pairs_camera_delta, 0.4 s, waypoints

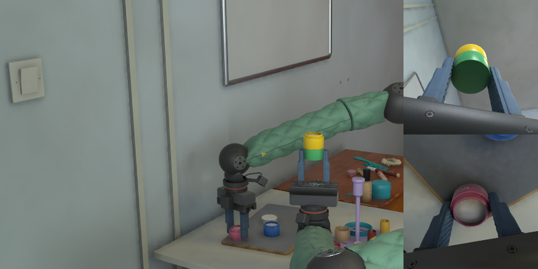R 99 270 1812, 4 97 23, 64 15 -76, 46. L 263 47 1526, -4 -97 -23, 97 1 -25, 44. Camera 717, -4 -97 -23

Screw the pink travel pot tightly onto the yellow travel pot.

R: position x=+0 y=-72 z=-22 rotation rx=-0.5 ry=-7.1 rz=-1.5 grip=-6 | L: position x=+0 y=+0 z=+0 rotation rx=+0.7 ry=+16.0 rz=+3.7 grip=-5
